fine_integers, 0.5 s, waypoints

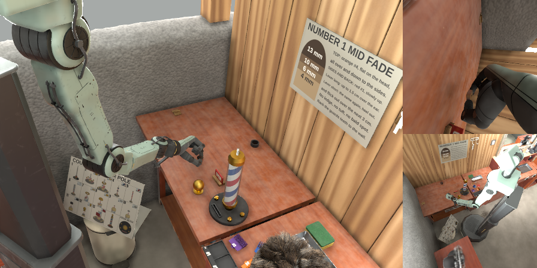R 618 -79 808, 33 -74 -59, 91 40 0, 12, tips 22 34 129, 23 76 131, 8 53 78, -13 50 70. Base. Camera -323 -575 1836, 68 37 -64, 51 -86 5
61844,-7908,80773,12400,19067,-6343,1153,2192,3389,12867,2345,7585,13082,810,5319,7822,-1318,5050,6956,0,0,0

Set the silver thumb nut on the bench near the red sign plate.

61695,-7959,78817,12426,19091,-6337,862,2220,3477,12757,2445,7286,12883,808,5321,7813,-1321,5053,6947,7,5,4
